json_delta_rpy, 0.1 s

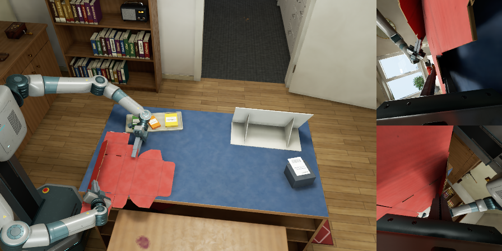R 536 -99 51, -44 84 -32, -70 -10 70, 2. L 697 112 38, -7 -95 -31, 10 30 -95, 22. Base. Camera 1117 -955 1429, -7 69 -72, 99 11 1

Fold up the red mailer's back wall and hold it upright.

{"right": {"position": {"x": 0.0, "y": -0.4, "z": 0.0}, "grip": 0.00}, "left": {"position": {"x": -1.8, "y": -1.3, "z": 6.1}, "rotation": {"roll": -0.9, "pitch": -6.5, "yaw": -3.9}, "grip": 0.11}}
